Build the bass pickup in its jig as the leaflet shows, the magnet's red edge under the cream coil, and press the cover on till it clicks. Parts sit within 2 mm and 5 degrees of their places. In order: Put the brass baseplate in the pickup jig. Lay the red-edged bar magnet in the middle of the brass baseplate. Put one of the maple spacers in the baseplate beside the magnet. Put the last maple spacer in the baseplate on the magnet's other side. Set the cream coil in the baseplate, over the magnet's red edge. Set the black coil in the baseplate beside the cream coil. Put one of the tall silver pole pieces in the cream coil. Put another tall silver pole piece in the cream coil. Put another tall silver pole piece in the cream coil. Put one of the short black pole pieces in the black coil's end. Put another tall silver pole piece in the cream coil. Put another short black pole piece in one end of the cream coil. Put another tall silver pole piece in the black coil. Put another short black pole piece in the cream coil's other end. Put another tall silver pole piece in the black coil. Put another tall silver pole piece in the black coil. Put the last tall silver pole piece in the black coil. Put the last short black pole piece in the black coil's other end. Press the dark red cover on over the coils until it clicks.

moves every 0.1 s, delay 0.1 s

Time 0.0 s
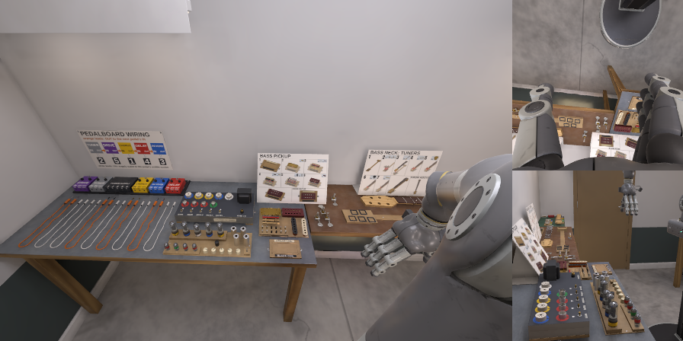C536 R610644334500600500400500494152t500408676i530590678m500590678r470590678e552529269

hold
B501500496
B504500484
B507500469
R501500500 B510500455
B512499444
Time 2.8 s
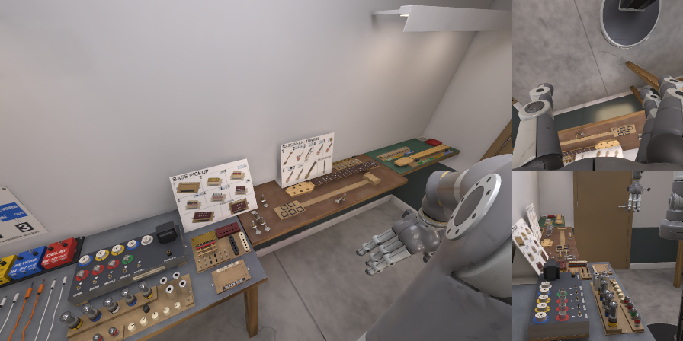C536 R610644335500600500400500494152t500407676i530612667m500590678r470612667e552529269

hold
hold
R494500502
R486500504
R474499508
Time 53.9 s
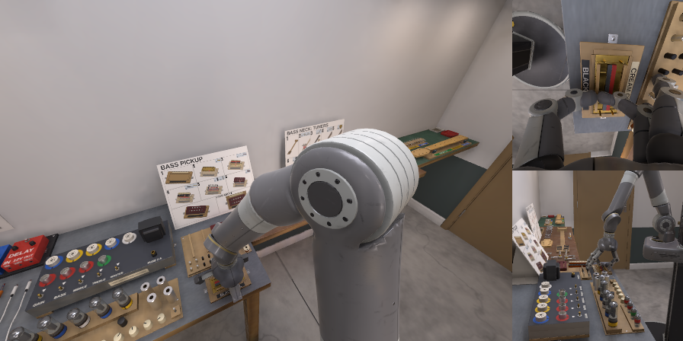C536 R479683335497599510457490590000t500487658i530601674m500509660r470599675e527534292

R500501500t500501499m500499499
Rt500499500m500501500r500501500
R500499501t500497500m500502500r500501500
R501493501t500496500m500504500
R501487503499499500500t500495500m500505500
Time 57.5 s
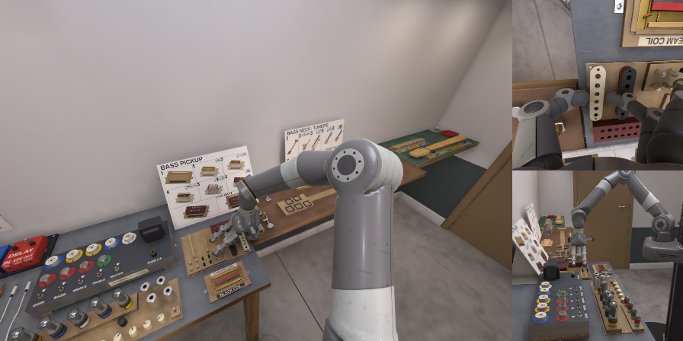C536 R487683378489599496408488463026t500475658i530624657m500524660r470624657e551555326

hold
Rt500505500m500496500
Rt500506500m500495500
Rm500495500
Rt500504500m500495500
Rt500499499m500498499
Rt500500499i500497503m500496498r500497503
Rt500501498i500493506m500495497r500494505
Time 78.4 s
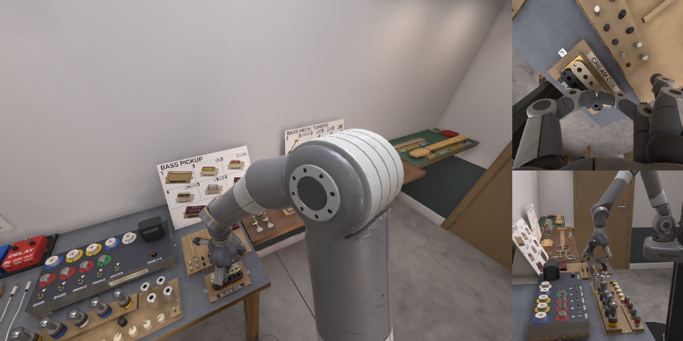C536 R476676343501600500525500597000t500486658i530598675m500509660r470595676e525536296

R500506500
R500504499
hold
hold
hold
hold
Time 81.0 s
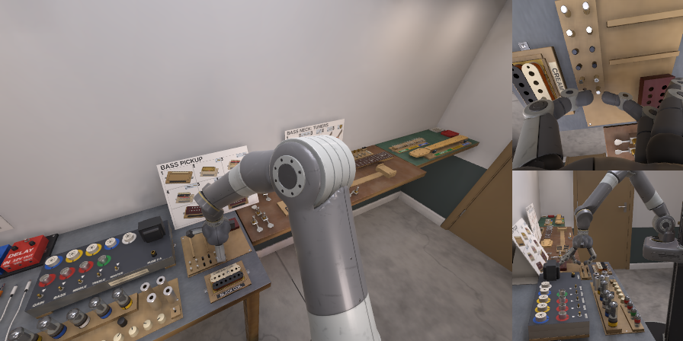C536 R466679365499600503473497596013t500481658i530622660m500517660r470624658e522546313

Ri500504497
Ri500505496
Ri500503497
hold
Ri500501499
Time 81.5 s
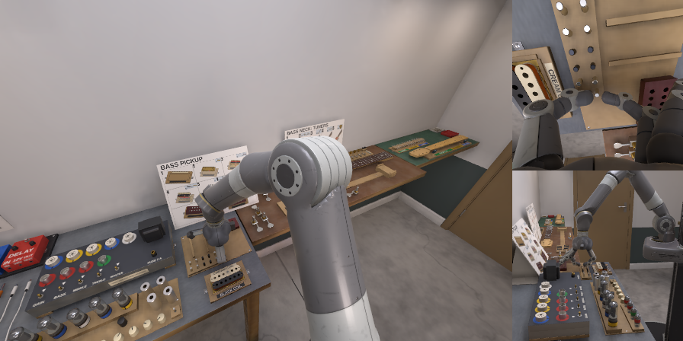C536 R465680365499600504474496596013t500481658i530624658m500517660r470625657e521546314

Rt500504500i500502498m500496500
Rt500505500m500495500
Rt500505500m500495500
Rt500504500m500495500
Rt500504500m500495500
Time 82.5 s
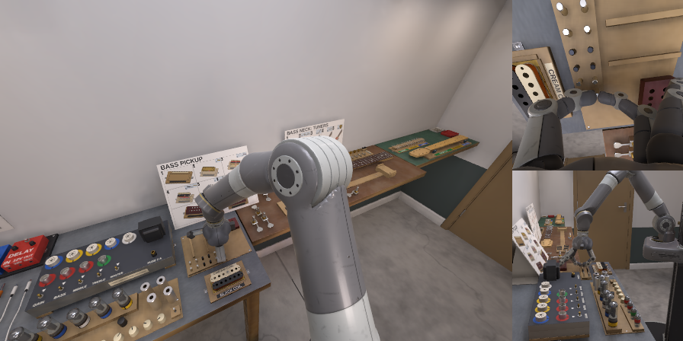C536 R465680365499600504474496596001t500486658i530619662m500510660r470623659e522546313

R500499500i500495504r500491507
R500495500i500496503r500494504
R500491500i500496503r500498502
R500488500
R501486498500501500500i500497502r500501499
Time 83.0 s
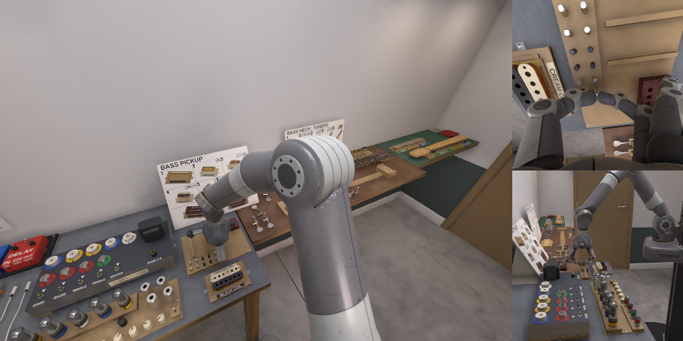C536 R465678365499600504474496596000t500486658i530611669m500510660r470608670e522545312

R508485489500506499500
R515486477500512499500r500497502
R520489469500517500500r500496503
R522493467499519500500
R520496470499516500500i500499500r500499500
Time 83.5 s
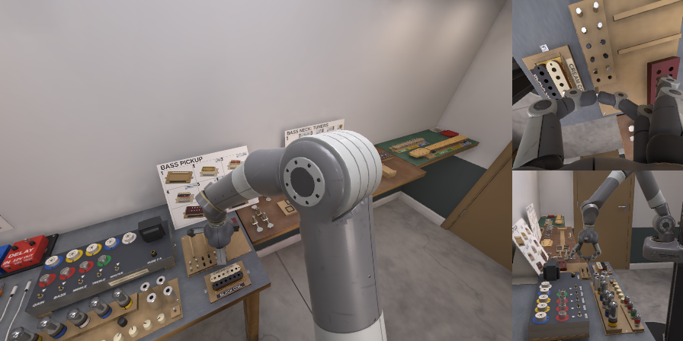C536 R471671357500600504490496599000t500486658i530608670m500510660r470607671e525538301

R516498475500511500500r500502498
R511500483i500498501
R507501490499501499500i500495503
R503501496i500494503
hold
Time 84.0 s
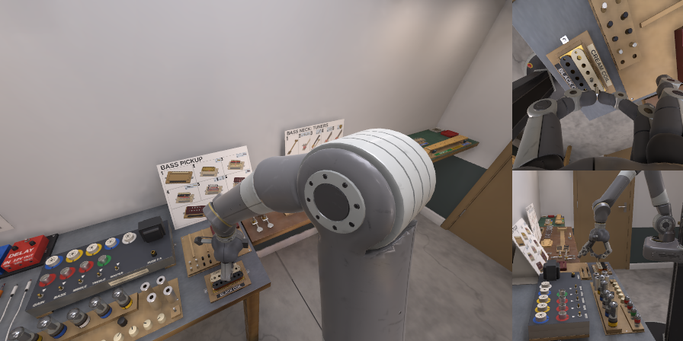C536 R479670345500600504508496600000t500486658i530604672m500510660r470601674e528533289

R500500499i500497502
Ri500496502
hold
Ri500499500
Ri500499500
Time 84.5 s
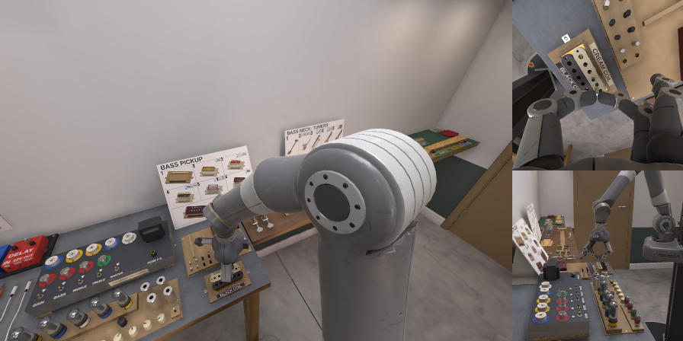C536 R479670344501600504508496600000t500486658i530597676m500510660r470601674e528533290

hold
Ri500497501
R500503501
R500507501
R500507501
R500505501
R500504500
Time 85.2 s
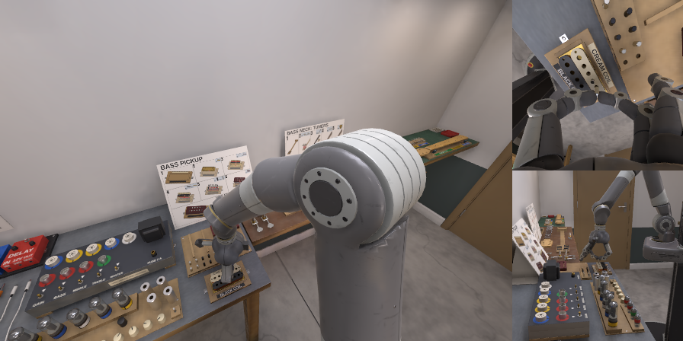C536 R479673345501600504508496600000t500486658i530595676m500510660r470601674e527534292

R500504500
R500503500
R500502500
hold
hold
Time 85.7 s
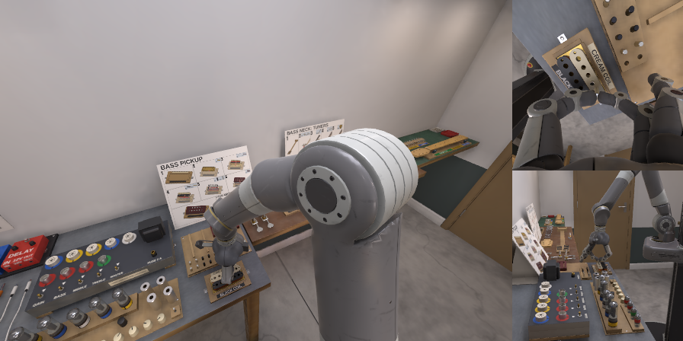C536 R479675345501600504508496600000t500486658i530595676m500510660r470601674e527535293

hold
R500503500
R500507500e502502507
R500508500
R501507500
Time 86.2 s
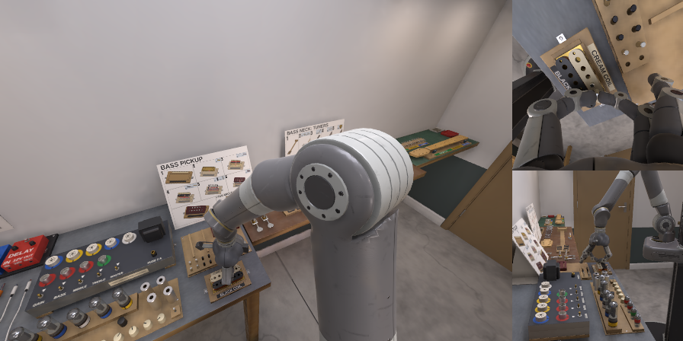C536 R479677345501600504508496600000t500486658i530595676m500510660r470601674e527535295

hold
hold
hold
R500501499t500503498m500495498r500505497
Rt500501499m500498499r500502499
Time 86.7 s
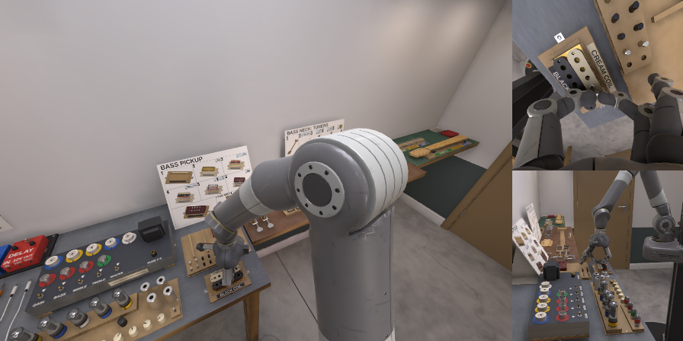C536 R479678345501600504508496600000t500486658i530595676m500510660r470602674e527536296

R500500500t500499500m500501500r500501500
R500498500t500498500m500502500r500499500
R499494501t500496500m500504500
R497491503500502501500t500495500i500512494m500506500r500510494
R489493509500507501500i500517491m500505500r500516489
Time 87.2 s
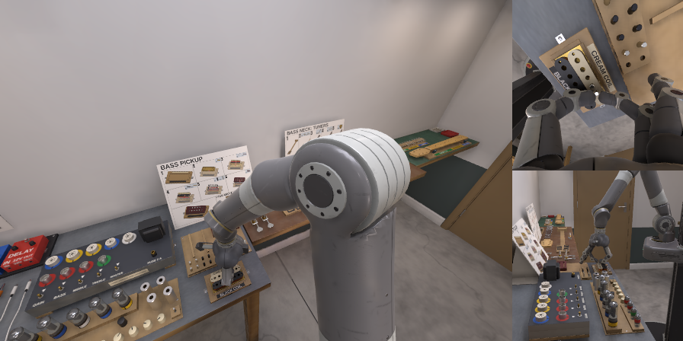C536 R479676345500600504508496600005t500484658i530595676m500512660r470601674e527536296

R480497516500512500500i500517490r500513491
R474502520500516499500i500516489
R473505520500519500500i500514490r500513490
R477506518500516500500i500510492
R483508514500510500500i500506495r500509493
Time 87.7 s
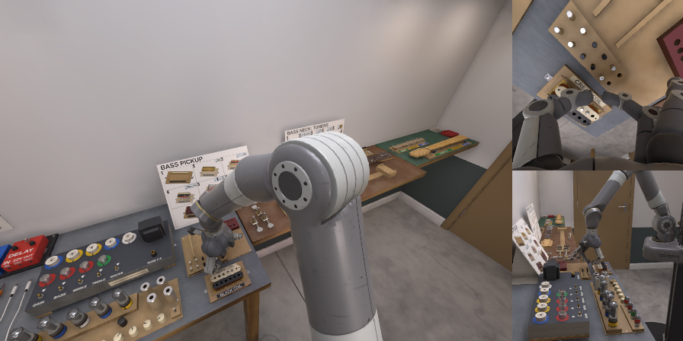C536 R467676354501600503536497593012t500481658i530621660m500516660r470617663e521540302

R490509508501505501500r500505496
R496508502
R500505499
Rr500501499
R500500500500500500500r500502498
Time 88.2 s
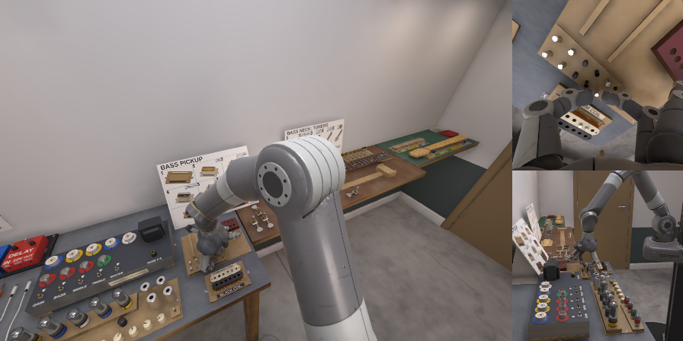C536 R463680357501600503542496591013t500481658i530625657m500517660r470623659e516543307

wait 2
Rt500504500m500495500
Rt500505500
Rt500505500m500495500
Rt500504500m500494500
Rt500504500m500494500
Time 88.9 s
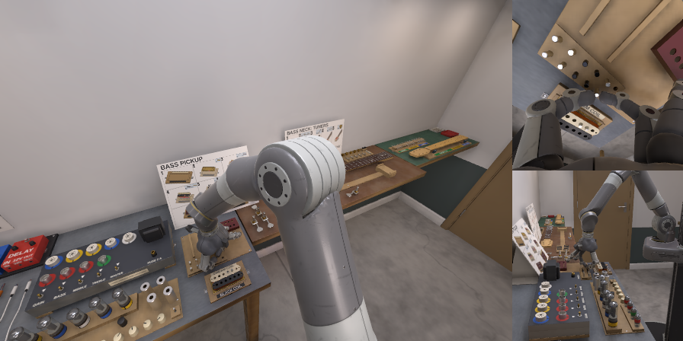C536 R463680357501600503542496591003t500485658i530625657m500512660r470622659e516543307

Rt500501500m500499500
Rt500501498i500499501m500497497r500501499
Rt500502497i500496504m500495496r500498502
Ri500493506r500495504
Rt500504498i500491507m500494497r500493505
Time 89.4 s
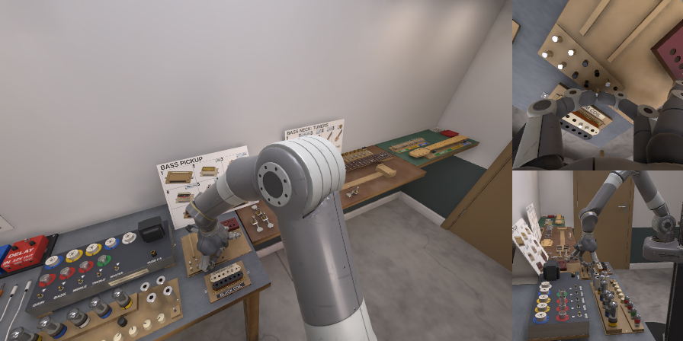C536 R463680357501600503542496591001t500486658i530624658m500509660r470621660e516543307

R500499500i500492506r500493506
R500495500i500492506r500495503
R500491500i500492505r500498502
R500489500i500492505r500496502
R501489499500499500500i500492505r500493504
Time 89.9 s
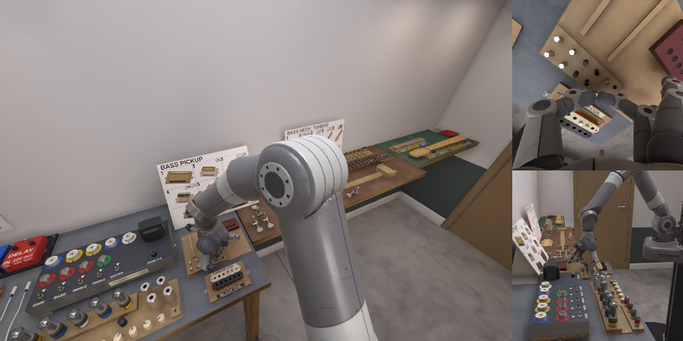C536 R463678357501600504542496591000t500486658i530609669m500509660r470610669e517542306

R505487493500497500500i500492505r500493504
R509485485500494500500i500492504r500493504
R513487477500491500500r500494503
R515492473499490499500
R514496475499492499500i500496502r500496501
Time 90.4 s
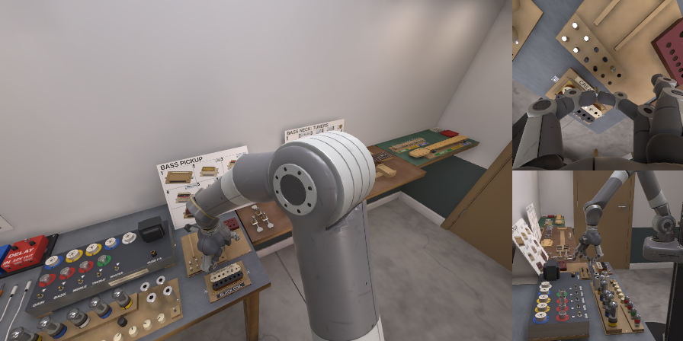C536 R467671349501600504531496595000t500486658i530598675m500509660r470600674e523536296

R511498480500495500500r500496501
R508499487
R505501492
hold
hold
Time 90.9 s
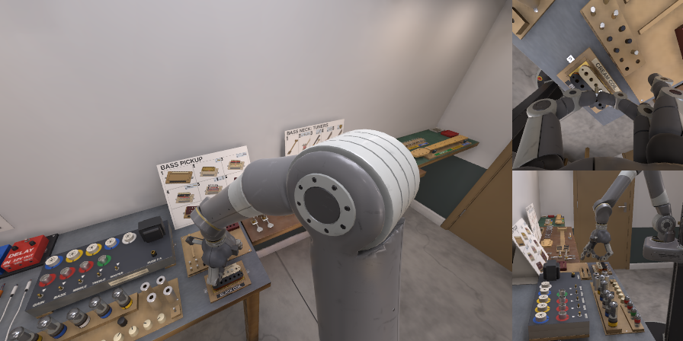C536 R472670341501600504525496597000t500486658i530595676m500509660r470595676e525534290

hold
hold
hold
R500503501
R500506501
R500507501
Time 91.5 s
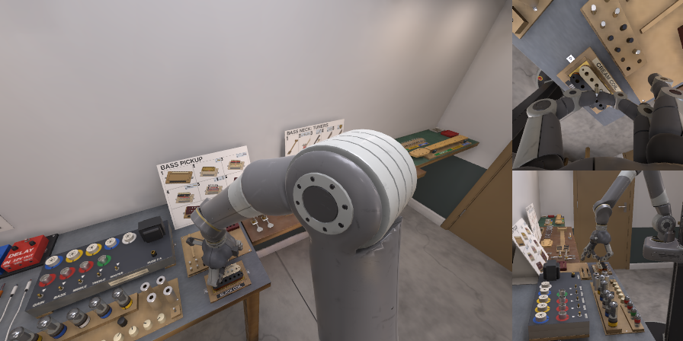C536 R472671341501600504526496597000t500486658i530595676m500509660r470595676e525534290

R500506500
R500504500
R500503500
R500503500
R500502500
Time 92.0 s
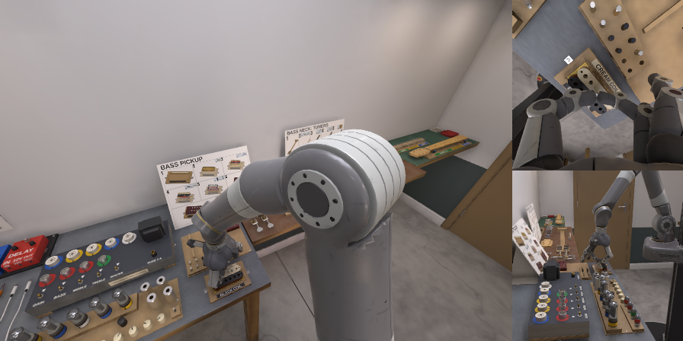C536 R472674341501600504526496597000t500486658i530595676m500509660r470595676e524535293

R500501500
hold
hold
R500503499
R501507499
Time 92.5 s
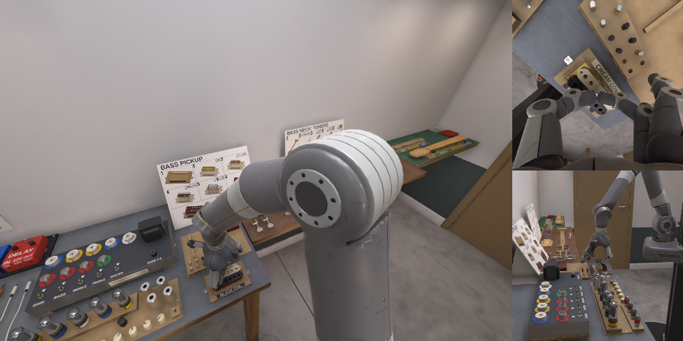C536 R472675341501600504526496597000t500486658i530595676m500509660r470595676e524535293

R500508500
R500506500
R500503500
hold
hold
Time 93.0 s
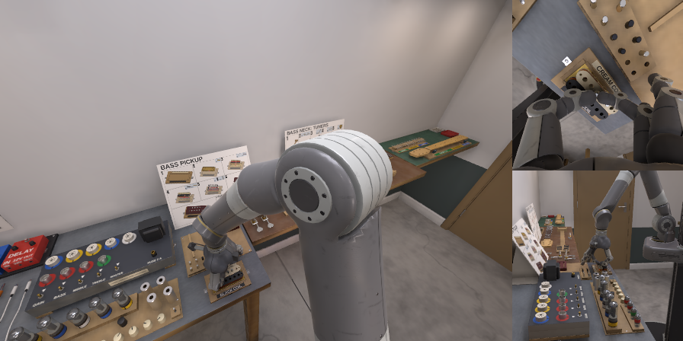C536 R472678341501600504526496597000t500486658i530595676m500509660r470595676e523536295

hold
hold
hold
R500501500t500502499m500497499
Rt500501500m500499500
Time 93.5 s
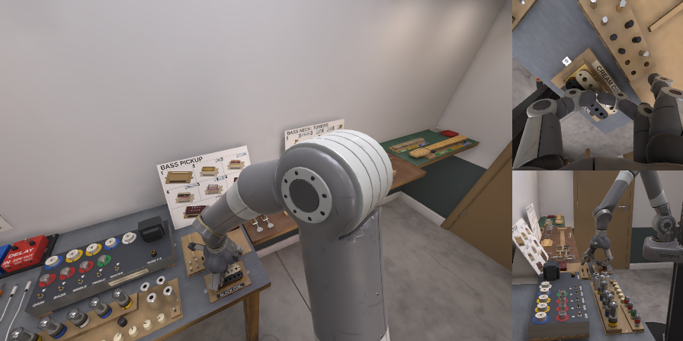C536 R472678341501600504526496597000t500486658i530595676m500509660r470595676e523536295

Rt500498500m500502500
R500498501t500497500m500503500
R499494501t500495500i500502499m500506500r500502499
R496491502500499500500i500515492m500506500r500514493
R486494507500497500500i500520488r500517491
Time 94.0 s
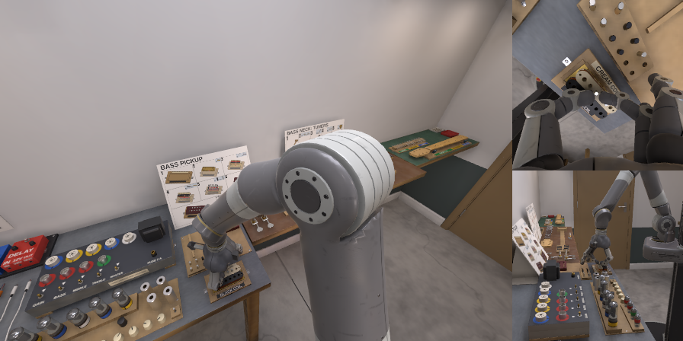C536 R471676342501600504525496597009t500482658i530599675m500514660r470599674e523536294

R475499514500494500500i500520487r500520488
R468503518500491500500i500516489r500516488
R466505518500490500500i500511492r500512491
R471507515500492500500i500506495r500507494
R478509512500495500500
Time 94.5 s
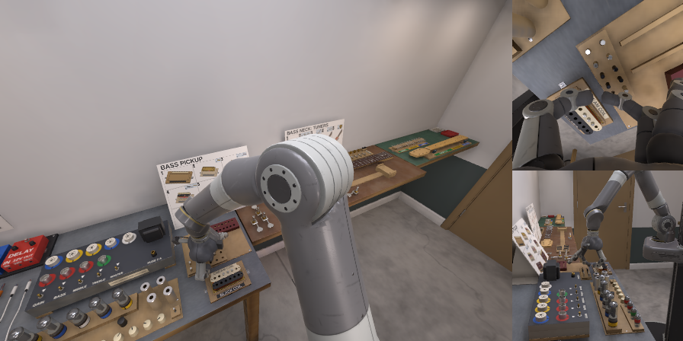C536 R456677350501600504511496599013t500481658i530623658m500516660r470623659e517541303

R488510507i500501498r500501499
R496509502i500504496
R500505500i500503497
Ri500503497
hold
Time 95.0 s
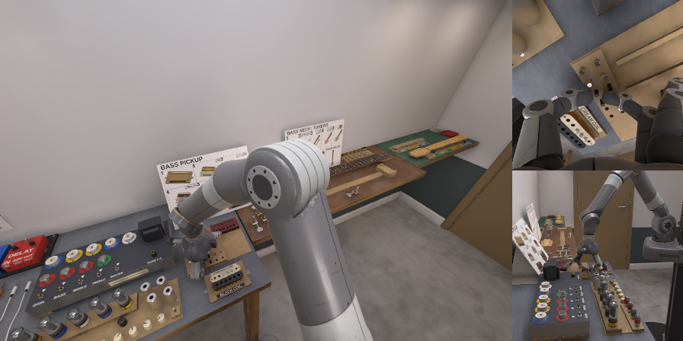C536 R452681352500600504508496600013t500481658i530620661m500517660r470624657e512545309

Ri500503497
Ri500503497
Ri500506495
Rt500505500m500496500
Rm500495500
R500500500500499500500t500505500i500503497m500495500
Rt500504500m500495500
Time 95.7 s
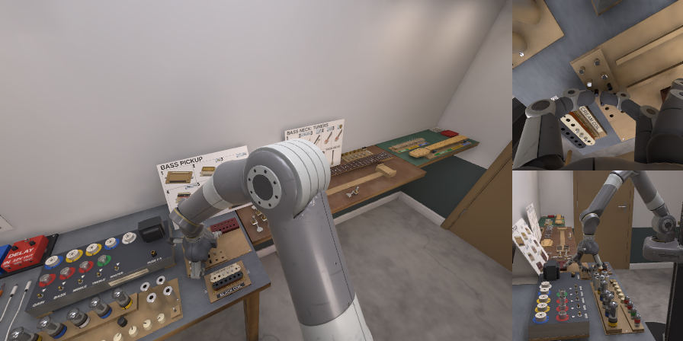C536 R452681352500600504508496600004t500485658i530624658m500512660r470624657e512545309

Rt500504500m500495500
Rt500504500m500495500
Rt500500499i500502498m500497498r500499501
Rt500502497i500499500m500495496r500494505
Ri500496503r500493506
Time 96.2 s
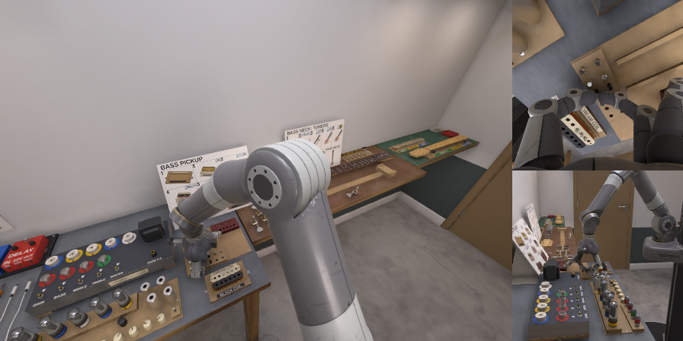C536 R452681352500600504508496600001t500486658i530620661m500510660r470623658e512545309

Rt500505498i500495504m500494497r500492506
R500499500t500505498i500496503r500492506
R500495500i500497502m500493497r500492506
R500491500i500497502r500492505
R500488500r500492505e506496497
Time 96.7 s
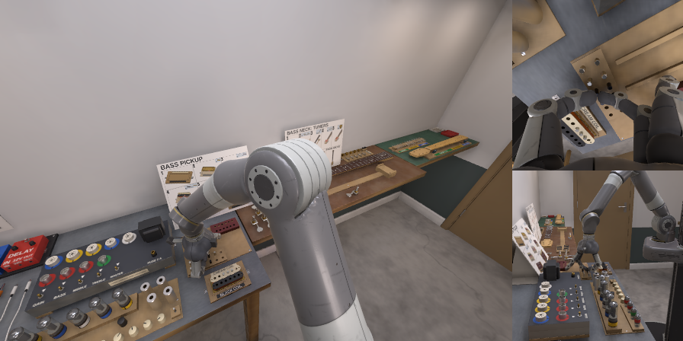C536 R452680352500600504508496600000t500486658i530609670m500510661r470612667e513545308

R501487498i500501499r500492505
R509486489r500492505
R517485478i500502499r500492505
R522488470
R525493467
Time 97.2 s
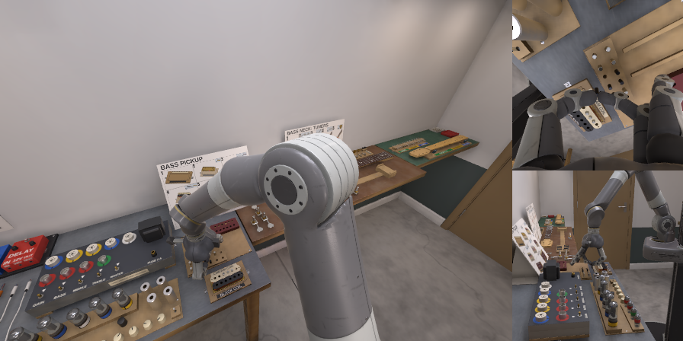C536 R458672344500600504508496600000t500486658i530606671m500510661r470599675e519538298

R523497471
R518498476
R512500484
R507501491
R503501497
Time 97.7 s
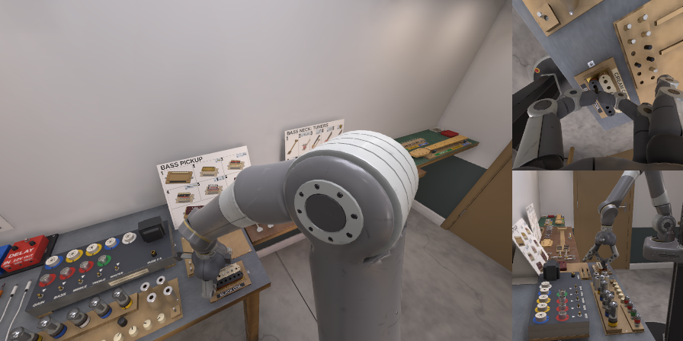C536 R467671333500600504508496600000t500486658i530608671m500510661r470598676e524533288

hold
R500500500
hold
hold
R500503501
R500506501
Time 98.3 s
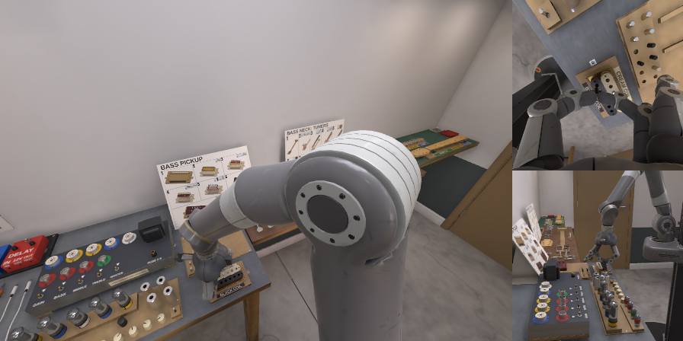C536 R467671332500600504508496600000t500486658i530608671m500510661r470598676e524533288

R500507501
R501506500
R501504500
R500503500
R500503500
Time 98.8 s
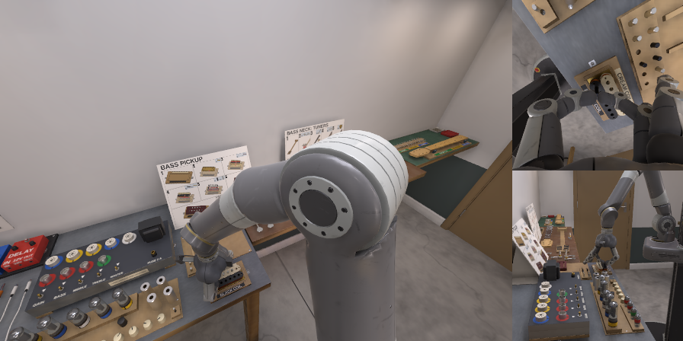C536 R468674332500600504508496600000t500486658i530608671m500510661r470598676e523534290

R500502500
R500501500
hold
hold
R500503500
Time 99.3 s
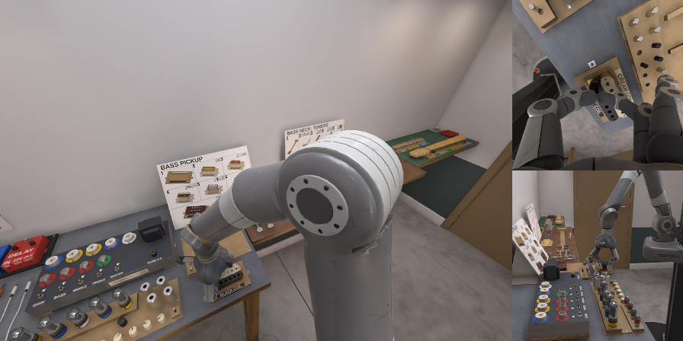C536 R468675332500600504508496600000t500486658i530608671m500510661r470598676e523534291

R500506500
R500507500
R500505500
R500503500
hold
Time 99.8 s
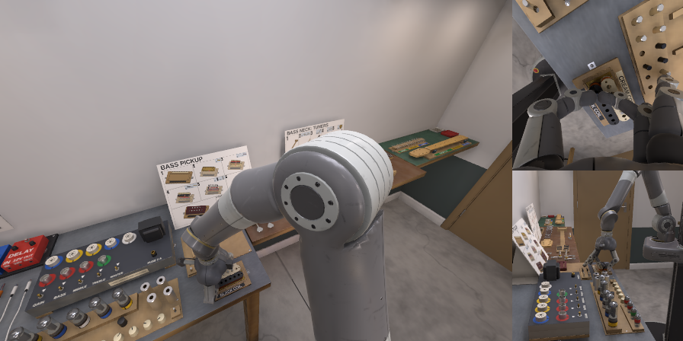C536 R467678332500600504508496600000t500486658i530608671m500510661r470598676e522535293

hold
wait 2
Rt500502499m500496498
R501501499t500501500m500499500
Rt500498500m500502500
R500499500t500497500m500503500
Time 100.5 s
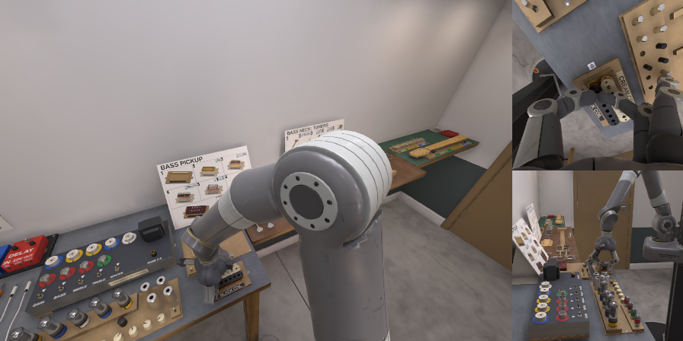C536 R468679332500600504508496600000t500486659i530608671m500510661r470598676e522535293

R498494502t500495500i500501499m500506500r500502499
R495490504500501500500i500509494m500506500r500514492
R485492512500503500500t500497499i500513490r500519487
R474497522500506500500m500502499r500517488
R468502528500509500500i500509492r500514489
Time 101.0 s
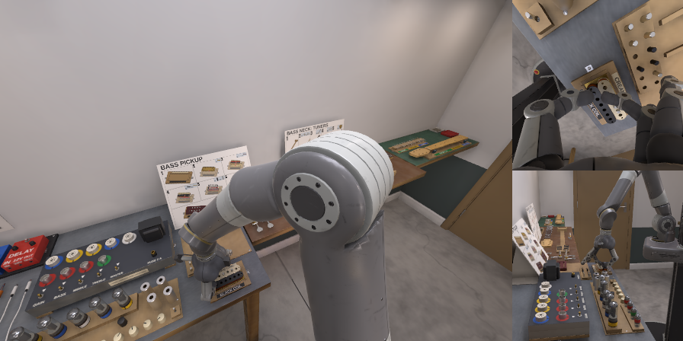C536 R462675336500600504511496599012t500481658i530617664m500516661r470612667e519537296

R466504529500510500500i500506495
R471505524500508500500r500506495
R477507519500505500500i500502498
R487509510
R496509503501500501500i500501499r500501499
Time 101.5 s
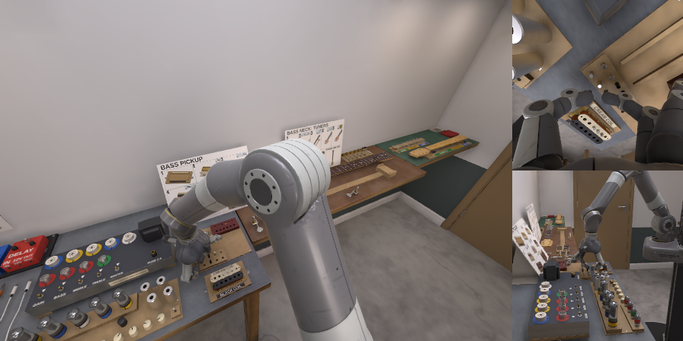C536 R447678349502600503525497597012t500481657i530623658m500517660r470624658e509546307

R500505500i500503497
Ri500503497
Ri500504496
hold
hold
Rt500505500i500503497m500495500
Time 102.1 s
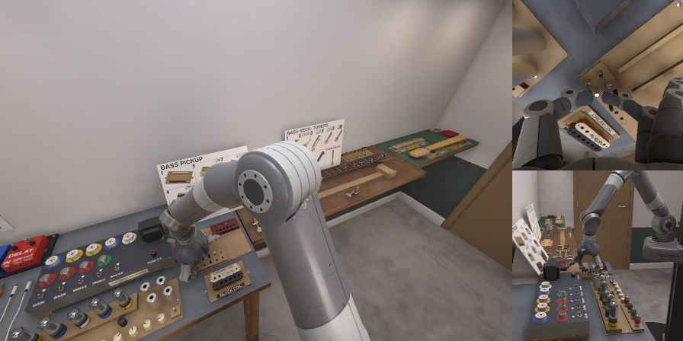C536 R447680349501600503525496597012t500481657i530622660m500517660r470624657e509546307

Ri500503497
Rm500495500
Rt500504500m500495500
Rt500503500m500495500
Rt500503500m500495500
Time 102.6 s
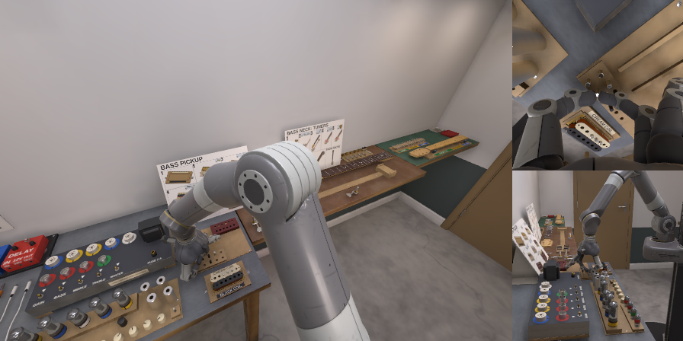C536 R447680349501600503525496597001t500486658i530621661m500510660r470624657e509546307

Rt500500499m500498498
Rt500502498i500501499m500496497r500495504
R500499500i500496503m500495496r500493506
R500494500t500504498i500493506m500494497r500492506
R500489500i500493505r500492506
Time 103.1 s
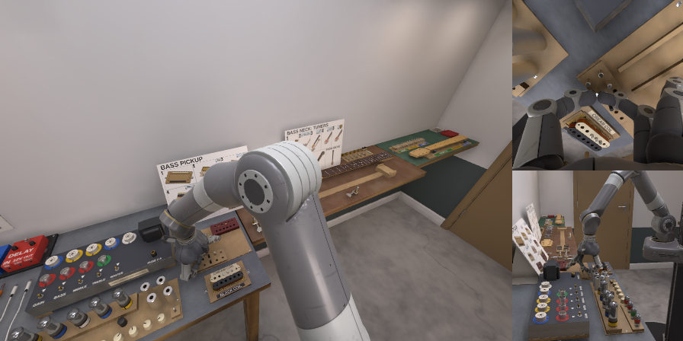C536 R447680349501600503525496597000t500486658i530616664m500510660r470619661e509546307

R500487500i500495503r500492506
R506486498i500496503r500492505
R517485492i500493504r500492505
R528486486r500492505
R536490483i500497502r500492505
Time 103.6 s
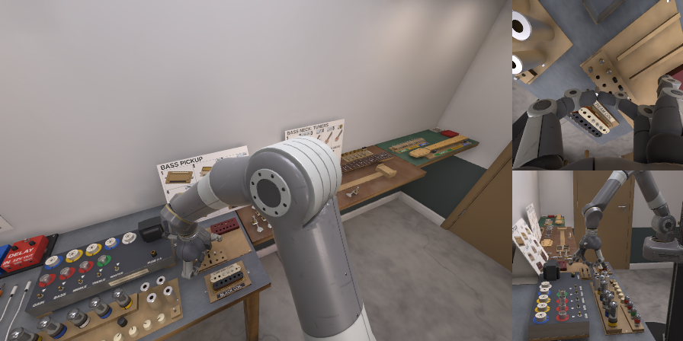C536 R452672347501600504525496597000t500486658i530606671m500510660r470607669e513542302

R535495484i500496502r500492505
R529497486r500492504
R521499490i500498501
R513501494i500497501
R506501497r500498501
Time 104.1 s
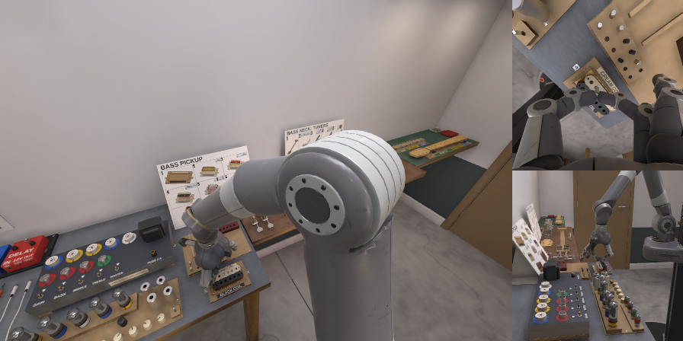C536 R468670340500600504525496597000t500486658i530601674m500510660r470596676e523534290

R502501499
R501500500i500496501
hold
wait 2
R500503501498500499500
R500506501497500499500
